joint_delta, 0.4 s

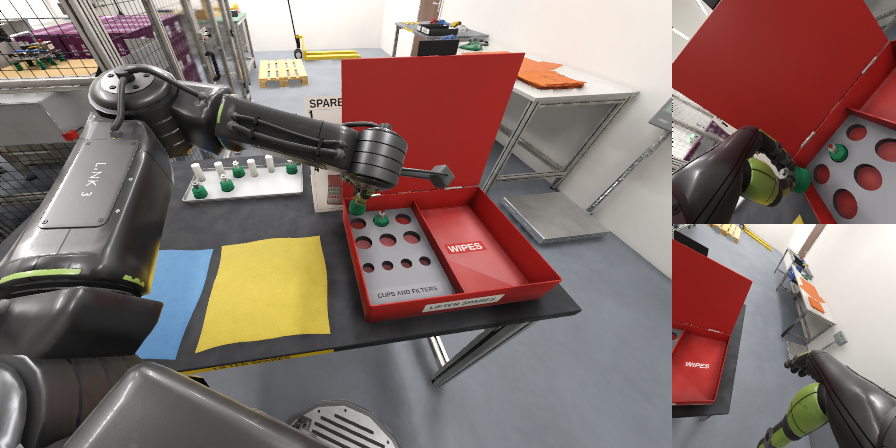R joints -12 132 41 78 119 -82 17, 454 -366 433, 0 0 -100, 100 0 0, 96, tips 15 -12 123, 21 106 124, 4 106 125, -13 107 122, -28 104 102. L joints 109 29 -102 115 57 -95 96, 502 116 147, 15 18 -97, -95 -24 -19, 7, tips 15 -34 124, 24 -53 126, 6 -58 125, -10 -43 56, -22 -42 51. Torso joints 364. Base. Head 20 46. Camera 98 26 484, 65 24 -72, 34 -94 0

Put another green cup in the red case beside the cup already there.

R501499500502500500501500 L470346502295504509495493t501487496i498506498m500507497r500500500l500500500 B500500500 E499500
